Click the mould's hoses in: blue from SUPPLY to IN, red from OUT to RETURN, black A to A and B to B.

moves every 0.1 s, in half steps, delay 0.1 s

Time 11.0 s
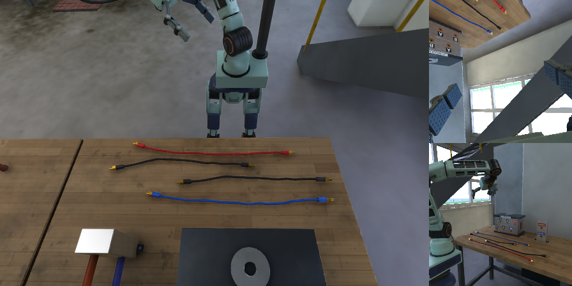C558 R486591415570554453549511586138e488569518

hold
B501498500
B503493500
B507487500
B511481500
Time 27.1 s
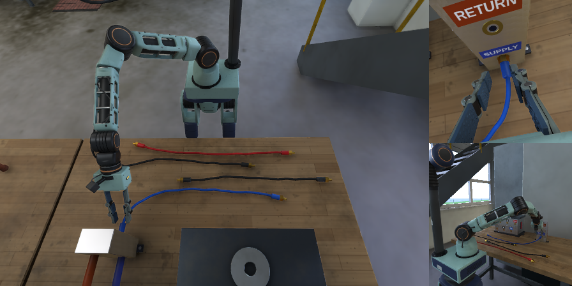C558 R414681294501577436400499498036e414601424

R592454538501472498500
R601464532501470498500
R606474528500470500500
R611480524498468499500e496502507
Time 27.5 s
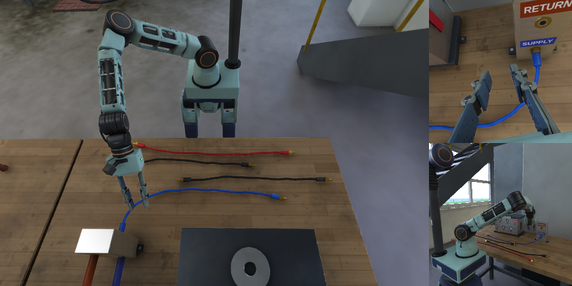C558 R432673302512577437402500481036e413597430

R611488520499468497500e492514497
R608492518499470497500e496514488
R611496517501470498500
R614498515501468498500
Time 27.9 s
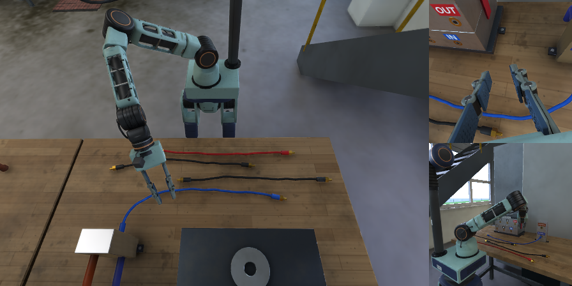C558 R459669307528577442410499456036e414597428

R611500513499468497500
R610504514498470499500e505522463
R611506513500470500500
R612506511500470500500
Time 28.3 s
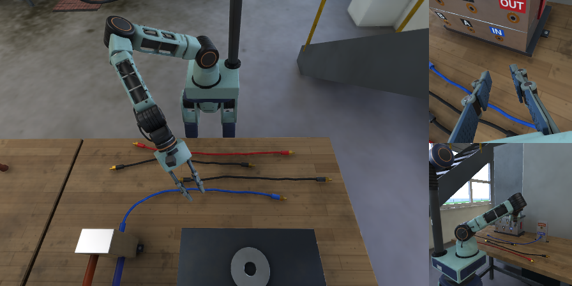C558 R483670310540576450422500437036e416601420

R609508511501470498500
R608510513499470497500
R607514512499470497500e525534443
R607516512500470500500e529540440
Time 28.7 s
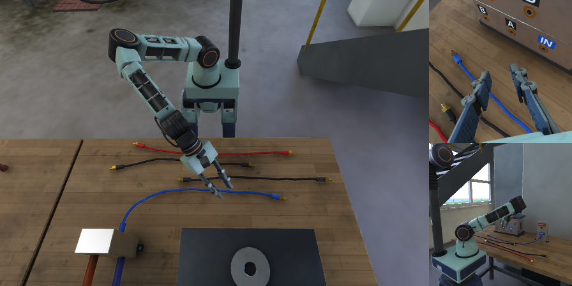C558 R508672312551576461439500421036e421606408

R608520510498470499500e538538439
R607526512498470499500e545536438
R606532514500470500500e549540439
R599540512500472500500e550548442
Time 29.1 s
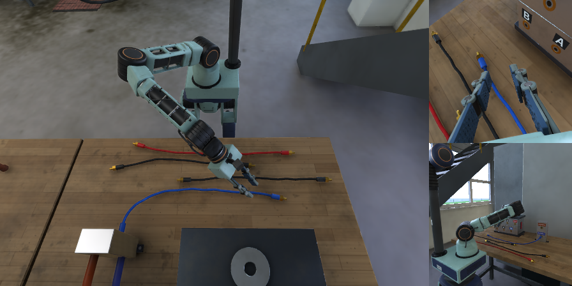C558 R532677315559576473459500409036e431615394

R589550510499476497500e548548448
R569554507499482497500e541544460
R548554507498488499500e530534472
R527550503e518526483
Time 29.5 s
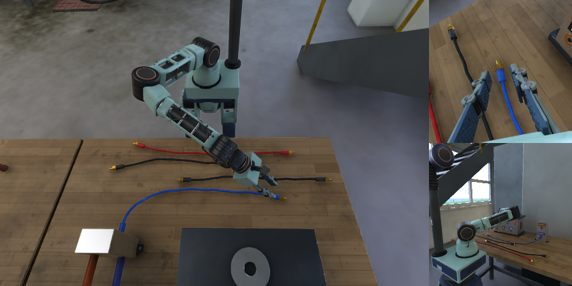C558 R550688316563576484475500403036e440624384

R511536502500500500500
R503522499
R500510500
hold
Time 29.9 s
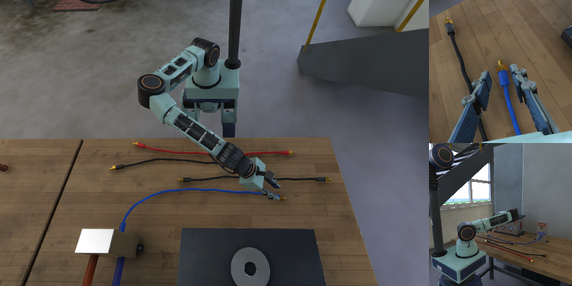C558 R552695317563576484476500403036e442627383

hold
R500500500
hold
R503508499
R507518497
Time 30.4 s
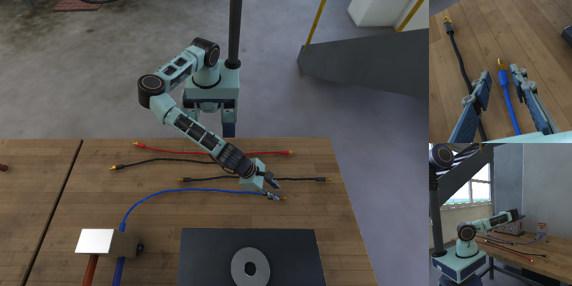C558 R552695317563576484476500403036e442627383

R508530495500502500500
R507538497
R504534498
R501526498
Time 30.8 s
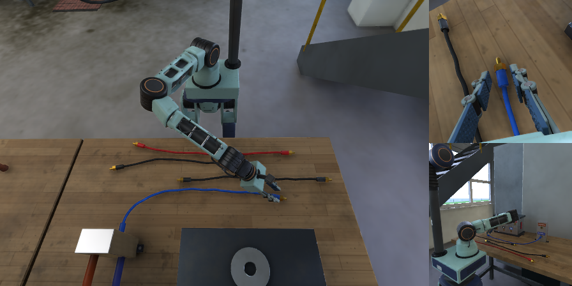C558 R553702316563576484475500403036e443630382

R501516498
R500508500
R500504500
hold
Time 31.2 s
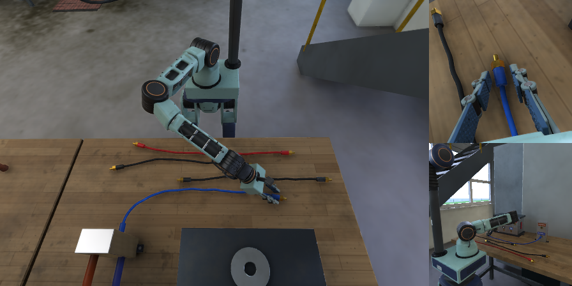C558 R554705316563576484475500403036e444631381

hold
hold
R500498500500500500464
hold
R500500500
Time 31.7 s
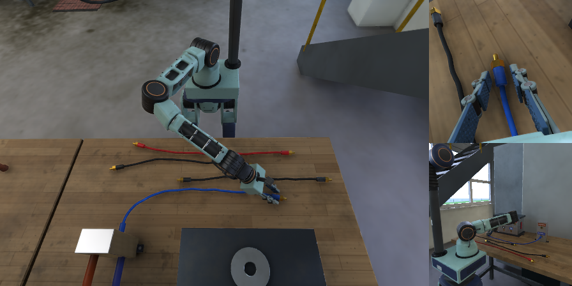C558 R554705316563576484475500403030e444631381

hold
hold
hold
hold
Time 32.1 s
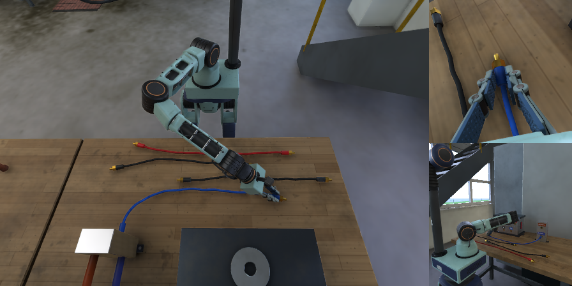C558 R554705316563576484475500403019e444631381

hold
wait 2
R500494500
R500480500
R498454499500502500500e493480507
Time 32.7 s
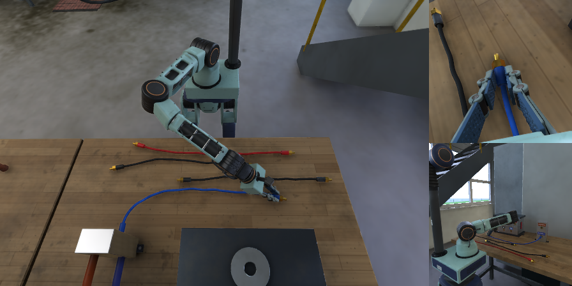C558 R554704316563576484475500403019e444630381

R494428498500508500500e491456513
R489416498500516500500e490430522
R486422500500528500500e495410530
R479430499500536500500e501398539
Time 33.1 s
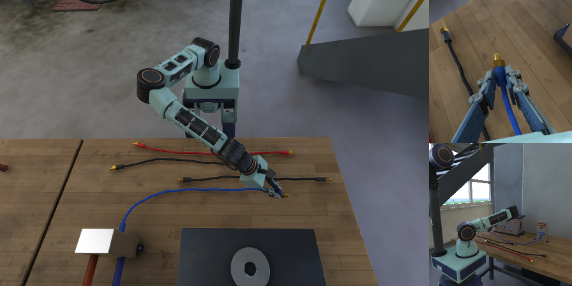C558 R552689315561576478466500406019e442621384

R472438496500538500500e508396546
R460448495502538501500e512400551
R450460496502538501500e516406553
R443476496500538500500e522414555
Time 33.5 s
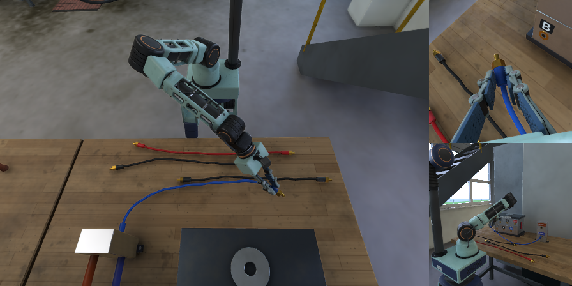C558 R543676315551576459438500422019e445594397

R436496496502538501500
R434512495501538503500
R437524495501538503500
R443526496502536501500
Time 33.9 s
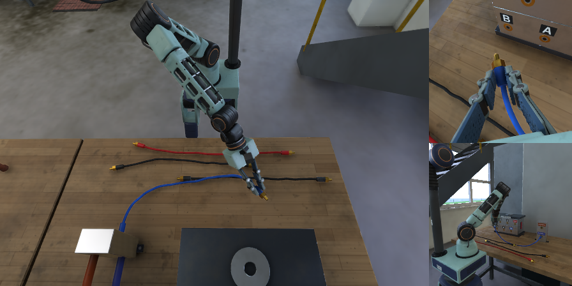C558 R529677314537576447418500443019e456577408

R454522497500530500500e588452526
R462520497499526502500e575468517
R459522497501528503500e543486507
R452526493502534501500e496508488
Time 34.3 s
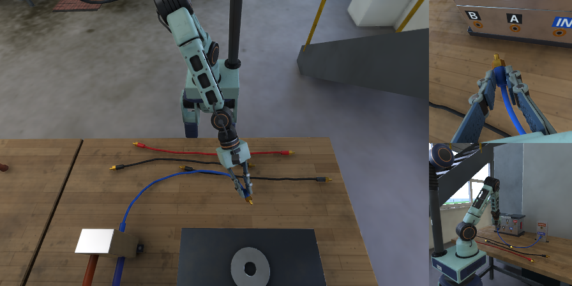C558 R521681314527576441409500458019e469570411

R443530485500538500500e474520478
R442532479500538500500
R445530474500536500500
R447528461500534500500
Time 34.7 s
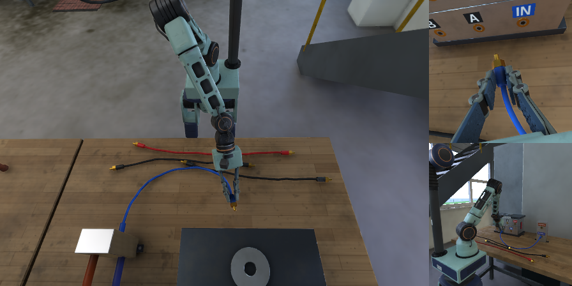C558 R508689309508576436401500488019e466575406

R453526451500528500500
R467520448
R481510452500504500500
R491504466
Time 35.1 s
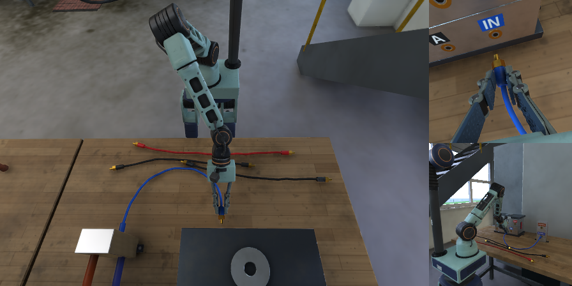C558 R500693298500577436400500501019e466581399

R499500480
hold
R499498497
hold
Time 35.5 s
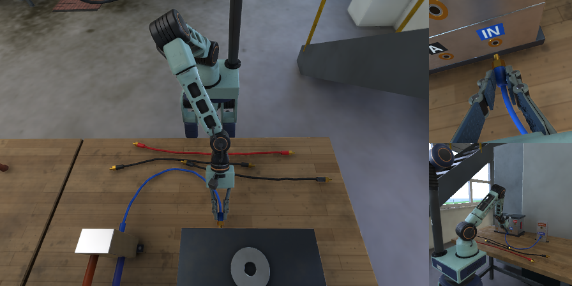C558 R500693296500577436400500501019e466583397

hold
R498498496500502500500
R497496491502504501500
R498498484504504501500
R498498482
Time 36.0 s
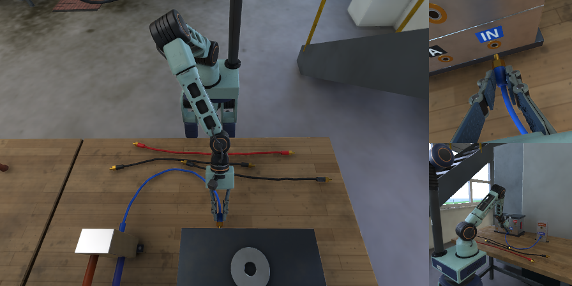C558 R499693294498577436400500503019e466583396

R499498480
R501498479
R501500479
R501498477498500499500
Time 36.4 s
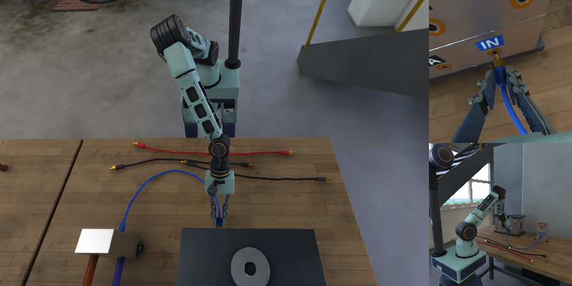C558 R499693290498578437400500503019e466586394

R500496474496500499500
R499496468
R498494466493498500500
R496492462
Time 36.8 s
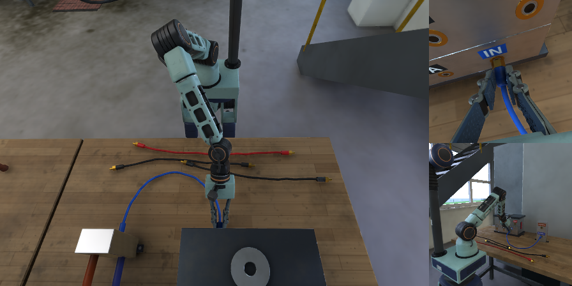C558 R499692287498578437400500503019e466588392

R499492461491502499500
R500492467490506501500
R501494477493504500500
R499496487497500501500
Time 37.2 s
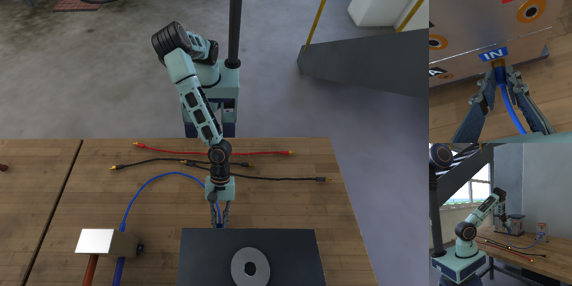C558 R499693286498577437400500503019e467588392

R499498497500500500500
R499500504501500498500
R498500506
hold
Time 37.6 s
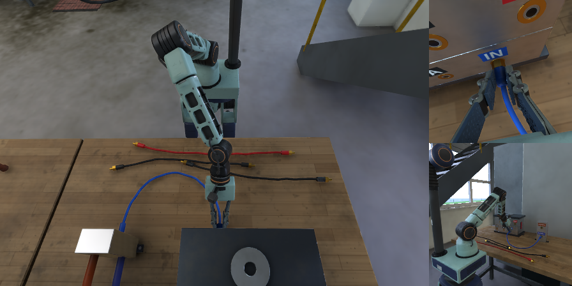C558 R499693286498578437400500503019e466587393

hold
R499500502502500501517
R500500500500500500500
hold
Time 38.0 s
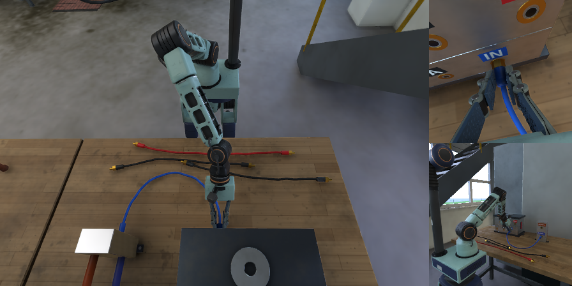C558 R499693286498578437400500503023e466588393

R500498500
R499488504
R500472512
R501448527
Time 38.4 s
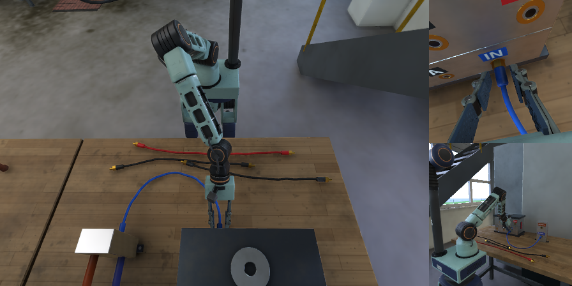C558 R499691286499578437400500503036e466586394

R504428541500496500500e484452550
R512412551500484500500e472448565
R516410556500472500500e460452572
R525410561500464500500
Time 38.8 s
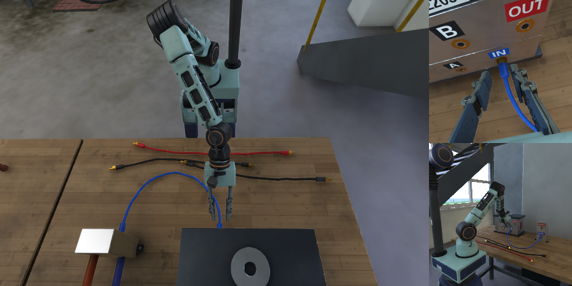C558 R501674296503577437400500495036e461574408

R532416568501462498500
R540426571501462498500
R549434575500460500500e439498553
R560448577500460500500
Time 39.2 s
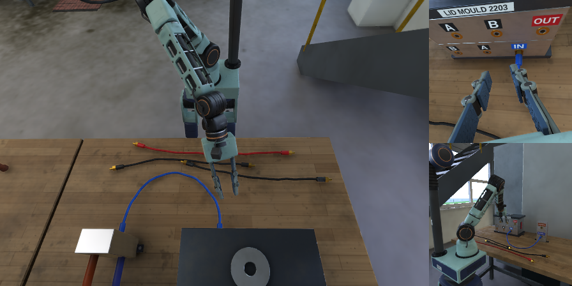C558 R507659309518577439404500471036e453569420

R568460580501460498500
R576474581501460498500
R579488577501460498500
R582504575501460498500e464530482
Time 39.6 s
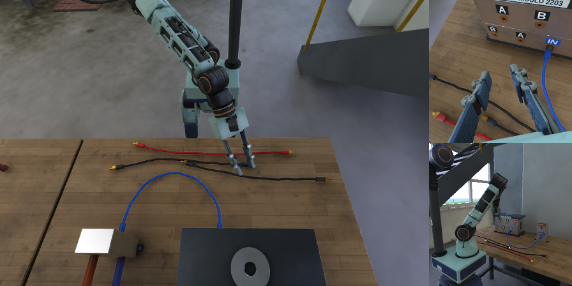C558 R524650328537577448419499442036e442572428

R585514572499460497500e472532470
R587522571499460497500e483532460
R586528570501460498500
R582538568501460498500
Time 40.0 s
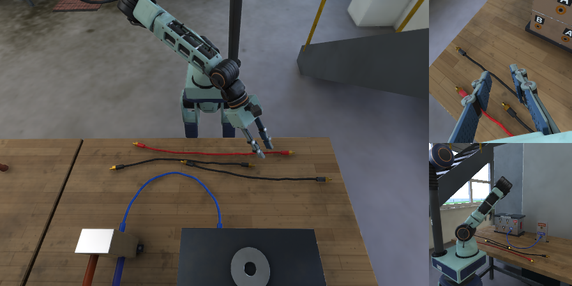C558 R540652342549577459436499423036e438576423

R579546566501462498500
R572554561501462498500
R567566558500462500500
R558578550500462500500
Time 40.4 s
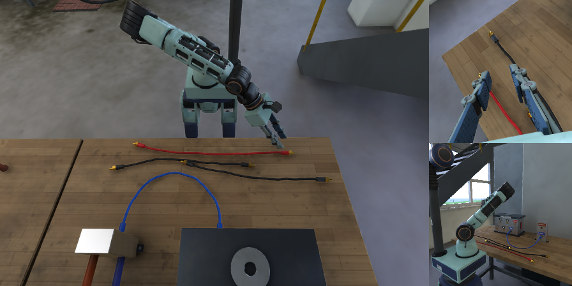C558 R557662356559577475462500408036e440583410

R551586543501462498500e513580421
R537590531501468498500e511584428
R524586522500476500500
R512572515500486500500
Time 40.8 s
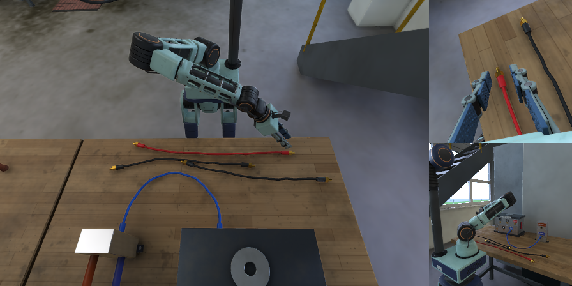C558 R569681365564576493488500401036e444599394

R506556506500494500500
R502538501
R500522500
R499510502
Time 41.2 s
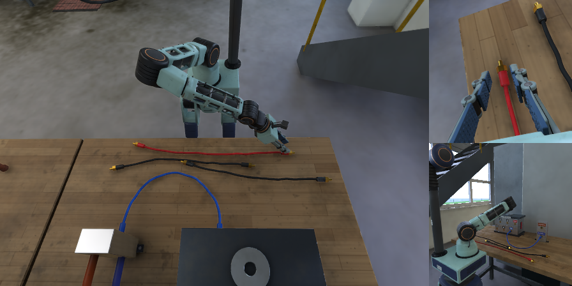C558 R571695367564576497495500400036e448605388

hold
hold
R503508499
R506520499
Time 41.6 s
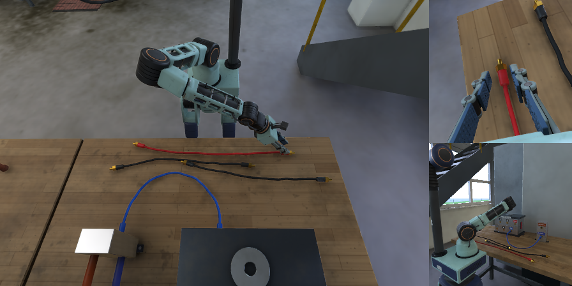C558 R571695367564577497495500400036e449605388

R509532497
R509538497
R506536499499502502500e522506488
R503526499e514502493
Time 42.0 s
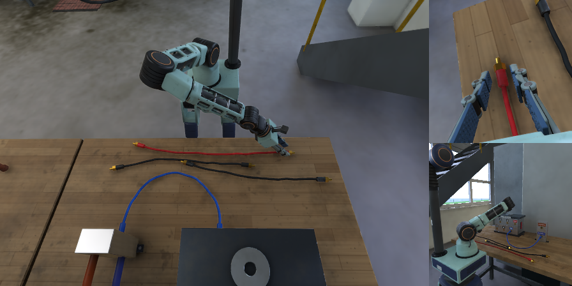C558 R572703367564577497495500400036e453607385

R500516500e508500495
R500508500e504500498
R500504500e503498499
Re503498499
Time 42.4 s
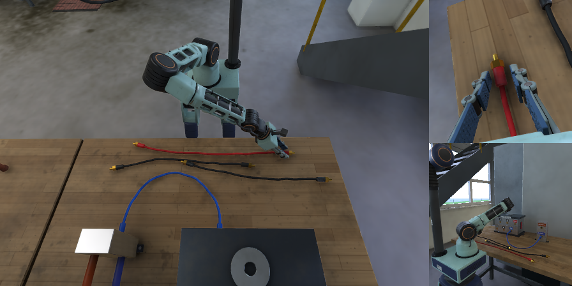C558 R573706367564577496494500400036e454607384

hold
hold
R500500500500500500464
hold
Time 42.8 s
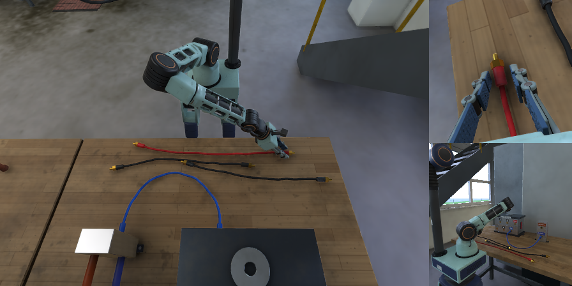C558 R573706367564577496494500400036e454607384

hold
hold
hold
hold
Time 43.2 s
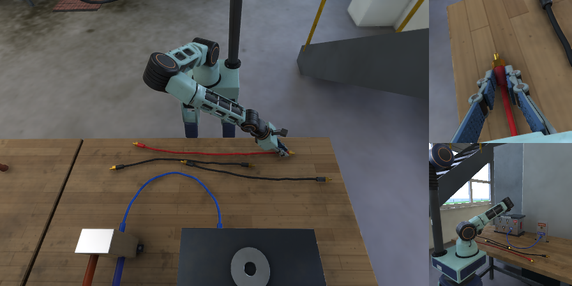C558 R573706367564577496494500400019e454607384

hold
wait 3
R500498500
R498486499
R498470496
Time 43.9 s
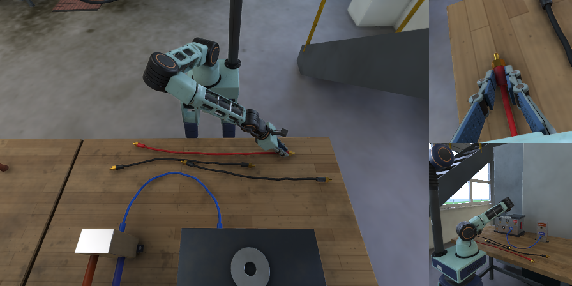C558 R573706367564577496494500400019e454607384

R495442492500502500500
R492420483500508500500
R485406471500518500500
R480402461501530498500
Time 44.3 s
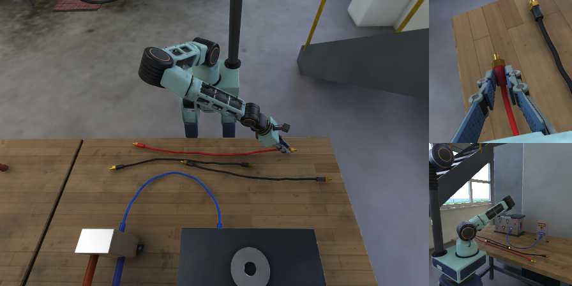C558 R571691364563577493490500401019e449599391

R476404453501536498500
R471406445500538500500
R468414439500538500500e502442556
R463418436500538500500
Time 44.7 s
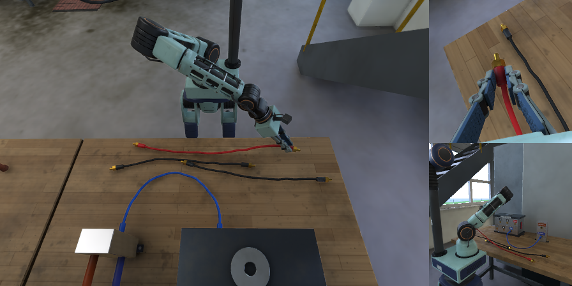C558 R566673355560577479467500406019e449586401

R453426433500538500500
R441434433500538500500
R428448434500538500500
R417462437499538502500
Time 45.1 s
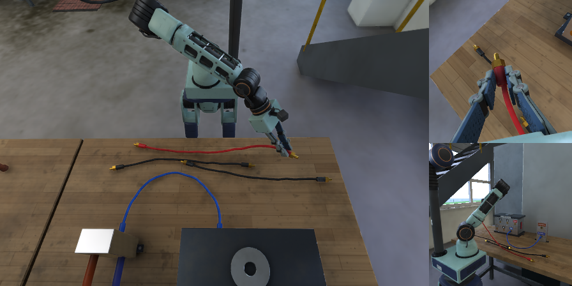C558 R554655339551577461439501421019e449574415

R409476441499538502500e503472543
R404488442500538500500
R401500447500538500500
R399508453499538502500
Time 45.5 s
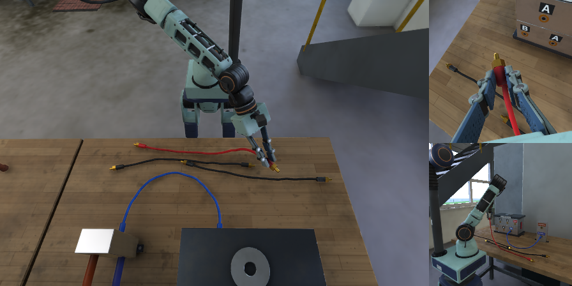C558 R536650328539577450421501439019e449570422

R400512459501538503500
R399518458501538503500e524484518
R399522458500538500500e524488506
R400524456500538500500e527490499
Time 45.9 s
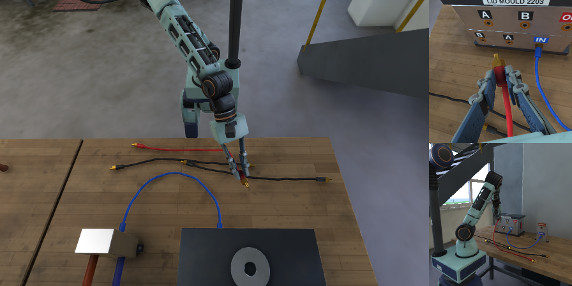C558 R514653318523578441407500464019e453566427

R403526454501538503500e526498486
R407530452501538503500e522506474
R432538454499530502500e518512462
R459544457499520502500
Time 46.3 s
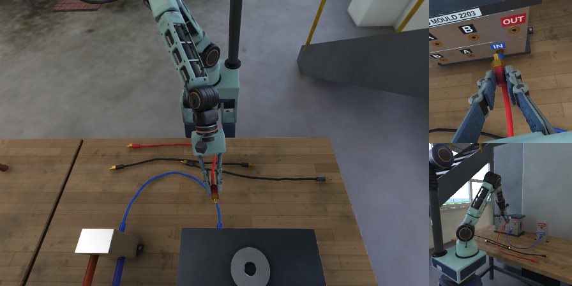C558 R490660307504578437400501495019e458567422

R483544456499510502500
R498536458
R502524471
R504512483
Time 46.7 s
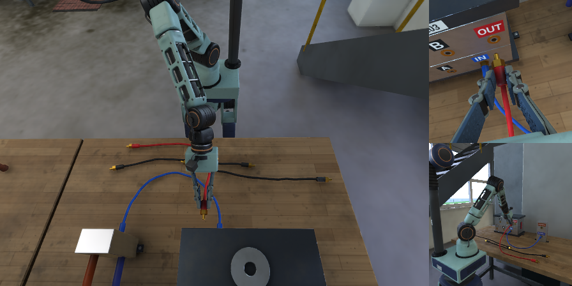C558 R486668297499578437400500501019e459572412

R503504492500500500500
hold
hold
hold
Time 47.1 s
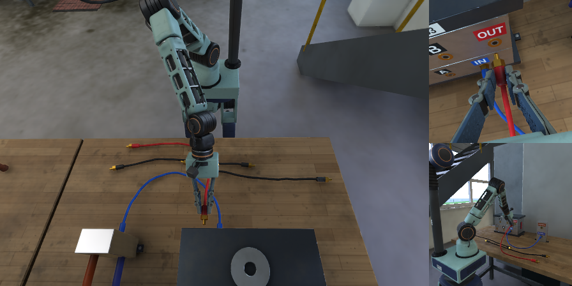C558 R487669296499577437400500501019e459573411

hold
R498498496503500499500
R497498491
R496498483503502499500
R498498482
